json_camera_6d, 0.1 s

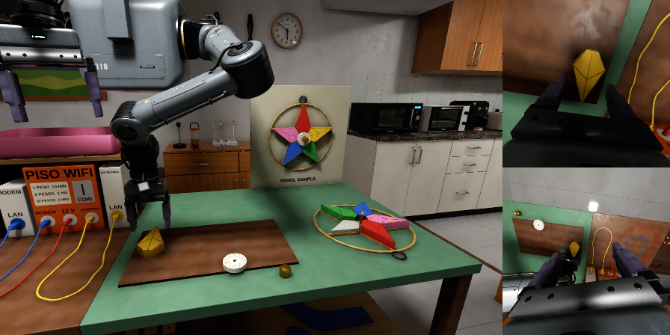R -316 -92 397, 6 97 25, -88 17 -45, 94. L -274 153 651, 0 96 27, -98 5 -19, 76. Base. Camera 396, 0 -96 -27
{"right": {"position": [-0.316, -0.092, 0.397], "rotation": [0.475, 0.192, -0.859, -0.878, 0.171, -0.448], "gripper": 0.094}, "left": {"position": [-0.274, 0.153, 0.651], "rotation": [0.193, 0.261, -0.946, -0.981, 0.050, -0.186], "gripper": 0.076}, "base": [0.000, 0.000, 0.000]}

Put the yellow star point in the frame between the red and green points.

{"right": {"position": [-0.317, -0.092, 0.397], "rotation": [0.475, 0.192, -0.859, -0.878, 0.171, -0.448], "gripper": 0.094}, "left": {"position": [-0.275, 0.175, 0.657], "rotation": [0.193, 0.265, -0.945, -0.981, 0.050, -0.186], "gripper": 0.076}, "base": [0.000, 0.000, 0.000]}
